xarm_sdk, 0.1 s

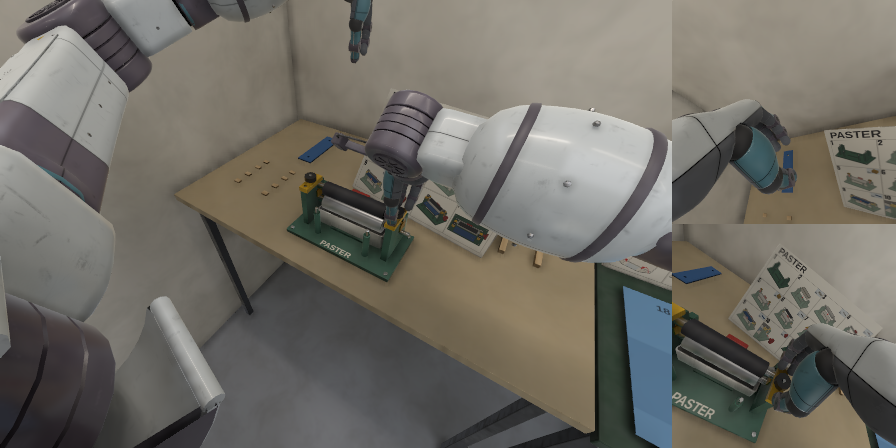R 604 290 953, -1 0 -100, 97 23 -1, 41, tips 21 27 153, 33 89 155, 9 89 155. L 775 591 1169, 0 0 -100, -82 -57 0, 43, tips 22 -26 153, 34 -90 154, 9 -89 154. Base. Head 47 45. Camera 205 59 1349, 48 52 -71, 73 -69 0
right.set_servo_cartesian([603.8, 289.7, 953.0, -179.5, -0.2, 103.6])
right.set_gripper_position(295)
right.move_thumb(20.8, 27.3, 152.9)
right.move_index(33.5, 88.8, 154.5)
right.move_middle(9.0, 89.3, 154.6)
left.set_servo_cartesian([775.5, 591.3, 1169.4, 180.0, 0.0, -55.1])
left.set_gripper_position(304)
left.move_thumb(22.0, -26.5, 152.9)
left.move_index(33.9, -89.7, 154.2)
left.move_middle(9.2, -89.2, 154.5)
base.move(0.0, 0.0, 0.0)
head.move(46.7, 45.0)

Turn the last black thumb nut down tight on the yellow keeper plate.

right.set_servo_cartesian([601.0, 289.7, 953.0, -179.5, -0.1, 103.5])
right.set_gripper_position(251)
right.move_thumb(21.8, 31.3, 152.9)
right.move_index(33.5, 83.8, 154.5)
right.move_middle(9.0, 84.3, 154.6)
left.set_servo_cartesian([775.6, 591.5, 1169.3, 180.0, 0.0, -55.1])
left.set_gripper_position(303)
left.move_thumb(22.1, -27.1, 152.8)
left.move_index(33.2, -90.5, 154.2)
left.move_middle(9.3, -89.1, 154.5)
